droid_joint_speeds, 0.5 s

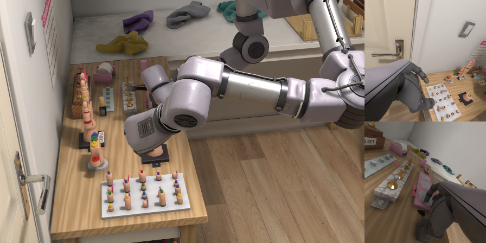R joints -13 -3 87 -46 -93 120, 255 -383 6, -3 -17 -98, -40 -90 17, 25, tips 15 18 108, 23 74 110, 5 43 74, -11 40 66, -27 37 59. L joints 3 58 114 95 -67 23, 441 312 310, -29 -67 -69, -96 25 16, 24, tips 15 -20 125, 23 -73 125, 5 -43 74, -11 -40 66, -27 -38 59. Torso joints 617. Base. Camera 675 1431 949, -24 -85 -47, -96 29 -5

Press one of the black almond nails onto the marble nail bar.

[-0.02, 0.03, -0.01, 0.03, 0.02, 0.02, 0.74, 0.000, 0.000, 0.000, 0.000, 0.000, 0.000, 0.000, 0.000, 0.000, 0.000, 0.000, 0.000, 0.000, 0.000, 0.000, 0.00, 0.00, 0.00, 0.00, 0.00, 0.00, 0.76, 0.000, 0.000, 0.000, 0.000, 0.000, 0.000, 0.000, 0.000, 0.000, 0.000, 0.000, 0.000, 0.000, 0.000, 0.000, 0.000, 0.000, 0.000, 0.000]
